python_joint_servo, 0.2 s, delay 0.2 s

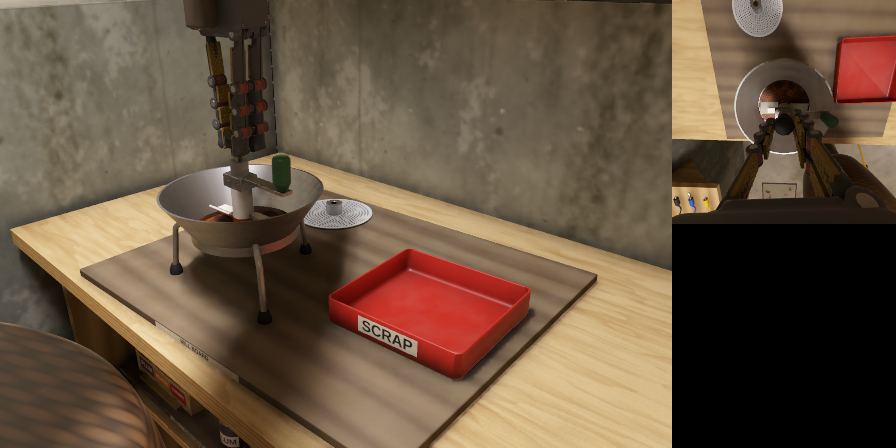R joints -9 4 42 86 0 48 -153, 568 84 215, 0 1 -100, -32 -95 0, 29. Torso joints 258. Camera -39 -300 405, 84 35 -40, 38 -93 -2
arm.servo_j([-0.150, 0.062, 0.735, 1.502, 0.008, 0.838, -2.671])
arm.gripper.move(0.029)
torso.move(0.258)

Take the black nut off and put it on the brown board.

arm.servo_j([-0.152, 0.055, 0.727, 1.504, 0.000, 0.850, -2.874])
arm.gripper.move(0.018)
